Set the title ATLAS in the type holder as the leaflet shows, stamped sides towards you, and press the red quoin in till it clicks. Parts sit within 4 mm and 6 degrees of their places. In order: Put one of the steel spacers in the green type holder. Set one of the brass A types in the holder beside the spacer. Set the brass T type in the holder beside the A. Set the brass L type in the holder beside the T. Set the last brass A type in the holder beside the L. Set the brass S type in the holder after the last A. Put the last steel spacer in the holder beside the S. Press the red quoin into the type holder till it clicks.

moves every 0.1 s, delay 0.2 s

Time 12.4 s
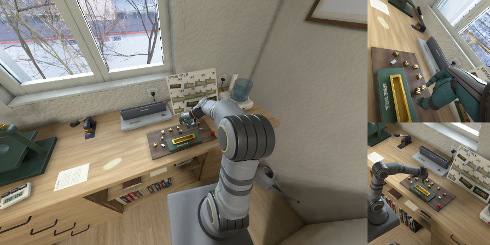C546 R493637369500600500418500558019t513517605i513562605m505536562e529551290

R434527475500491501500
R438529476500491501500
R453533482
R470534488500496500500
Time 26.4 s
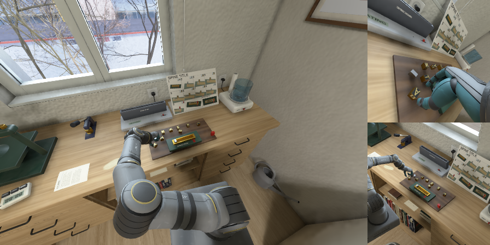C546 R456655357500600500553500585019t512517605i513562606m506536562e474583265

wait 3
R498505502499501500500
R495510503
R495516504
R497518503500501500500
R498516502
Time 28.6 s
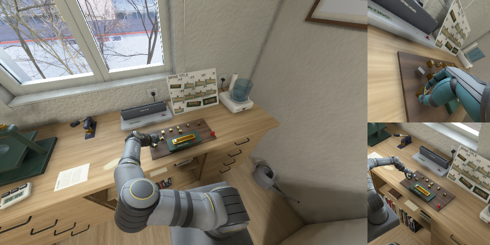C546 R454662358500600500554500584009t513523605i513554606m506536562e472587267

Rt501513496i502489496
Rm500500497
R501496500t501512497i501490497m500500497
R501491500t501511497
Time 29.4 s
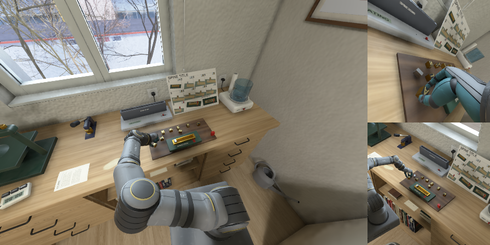C546 R454656358500600500553500585008t513524604i513553605m506537556e473584267

R547474510493466503500
R559487512491458502500
R563496512490455502500m500501498
R563499512491454501500
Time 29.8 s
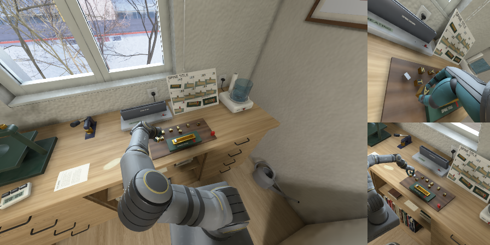C546 R466648360498600493527507596008t513524604i513553605m506537554e485567270

R557499511492456500500
R549498511493462499500
R537499509494470499500
R524503506495481499500
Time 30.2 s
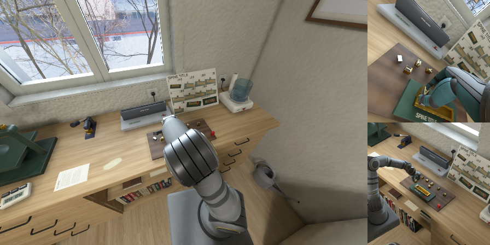C546 R484648363504599483481517597009t513524604i513553605m506538553e508554284

R514505503
R506504502499496500500
hold
hold
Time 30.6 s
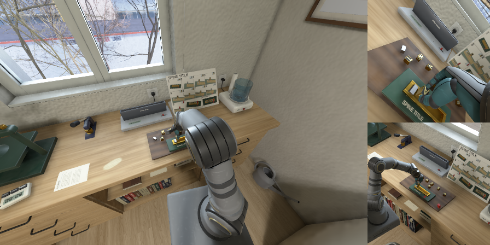C546 R490650365508598481465521591009t513524604i513553605m506538553e513553288

hold
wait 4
R501505500
R501509501
R501511501
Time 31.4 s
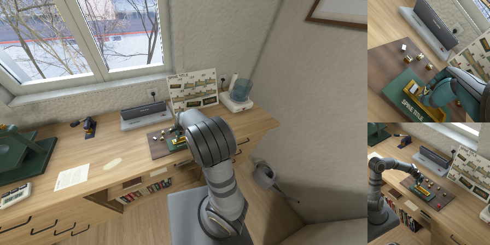C546 R490650365508598481465521591009t513524604i513553605m506538553e513553289

R500510501
R500507500
R500505501
R500503502
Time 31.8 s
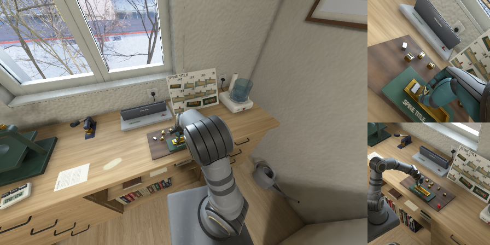C546 R490653365508598481465521591009t513524604i513553605m506538553e512554290

R499501503501499501500
R499501502504499502500
R499501500507499503500
R500502497510500504500
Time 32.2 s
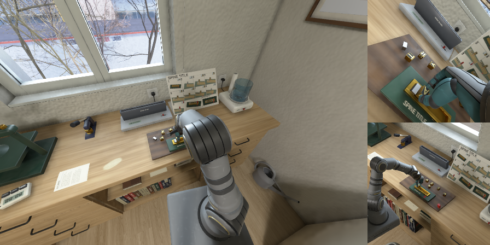C546 R489654365507598482464519591009t513524604i513553605m506538553e512555291

R500504496512500505500
R500506496512500505500
R500505496511500504500
R500503497508501503500
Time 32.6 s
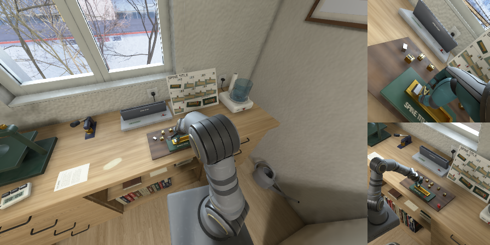C546 R489656365502600493463507593009t513523604i513553605m506538553e517553290

R500501498
R500501499
hold
hold
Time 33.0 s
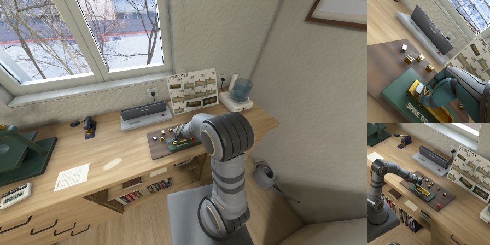C546 R489657364500600500464500593009t513523604i513553605m506538553e522552291

hold
hold
R500499500t500509498i501492498
Rt500503499i500497499
R500498500t500499500i500501500
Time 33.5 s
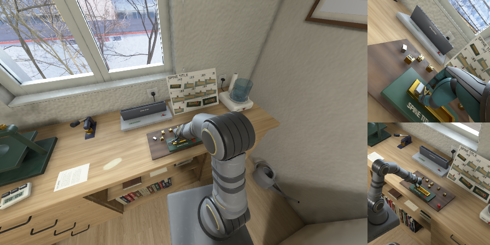C546 R489657364500600500464500593009t513523604i513553605m506538553e522552292

R500496501t500498500i500501500
R500488501500498500500t500498500i500502500
R498479501500495500500t500498500i500502500
R493478503500486500500t500495500i500506500m500500501e500497489
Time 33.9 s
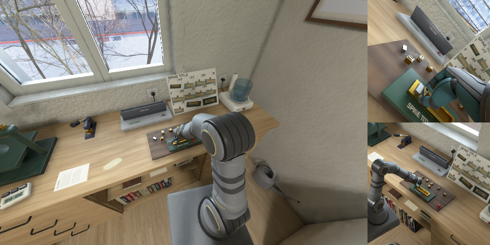C546 R489655364500600500463500593013t512521604i513555605m506538553e521552290

R487482505499475500500t501496500m500499505
R481488507500465500500m500500505
R476492509500456500500i500502500m500500505
R472496510500450501500m499500505
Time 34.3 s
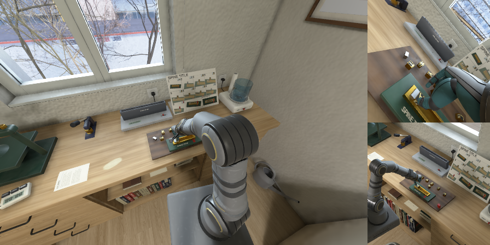C546 R485650365501600499445501583018t513517604i513561605m506537557e522551289

R470498511500446501500
R470500512500444501500m500499503
R470500511500443501500
R470501511500443501500m500500501
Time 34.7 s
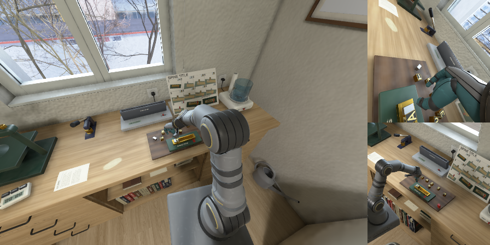C546 R475649368501600500406501534019t513517604i513562605m505536562e521556300

R470502510500444501500
R472505510500447501500
R478511508499457501500
R485516506500469500500
